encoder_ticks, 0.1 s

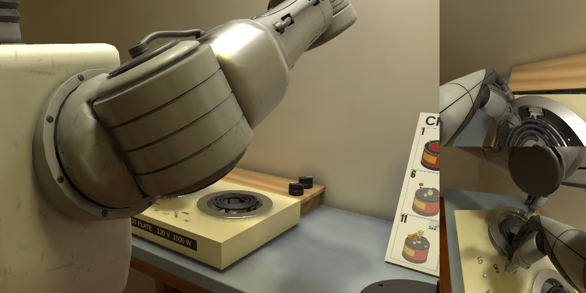R joints 109 17 -97 90 -104 42 -109, 495 228 92, -9 6 -99, 77 64 -3, 5, tips 17 35 122, 19 66 123, 7 48 74, -11 44 65. L joints 41 63 -40 123 40 -92 89, 634 323 95, 5 -13 -99, -87 -50 3, 5, tips 17 -35 123, 19 -65 124, 7 -47 74, -11 -44 66. Torso joints 634. Base. Camera -159 -488 412, 75 62 -23, 64 -77 -2
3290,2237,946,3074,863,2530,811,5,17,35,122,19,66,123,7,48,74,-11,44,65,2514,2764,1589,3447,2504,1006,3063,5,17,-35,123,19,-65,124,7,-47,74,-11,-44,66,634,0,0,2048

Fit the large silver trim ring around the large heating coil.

3287,2236,945,3073,866,2530,808,0,17,40,120,19,62,122,7,48,74,-11,44,65,2514,2761,1585,3444,2503,1005,3062,0,18,-42,121,19,-60,122,7,-47,75,-11,-44,66,634,0,0,2048
